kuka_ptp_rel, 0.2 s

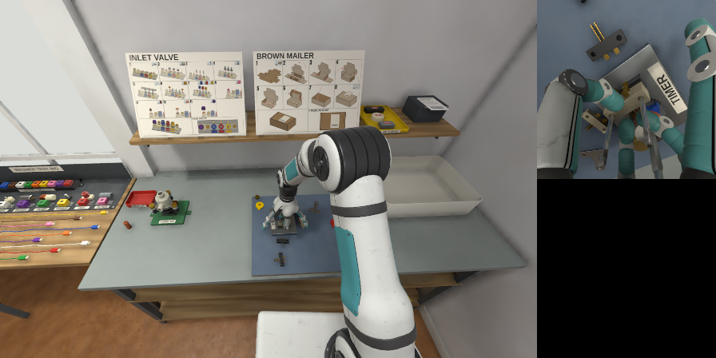R joints -14 37 106 2 39 8, 551 129 77, -5 1 -100, 100 8 -5, 21, tips 0 -18 132, 90 -29 145, 11 15 132, -11 15 132, -90 -29 145. Torso joints 758. Base. Camera 25 190 857, 71 1 -71, 2 -100 0

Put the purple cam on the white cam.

PTP_REL {A1 0.47, A2 -4.13, A3 0.32, A4 -0.15, A5 3.81, A6 -0.29}
GRIP(31.8)
SET_thumb({thumb_x 0.0, thumb_y -6.6, thumb_z 0.0})
SET_index({index_x 13.1, index_y -4.1, index_z -8.1})
SET_middle({middle_x 3.8, middle_y 6.0, middle_z 0.0})
SET_ring({ring_x -3.6, ring_y 5.7, ring_z -0.1})
SET_little({little_x -13.2, little_y -4.2, little_z -8.1})
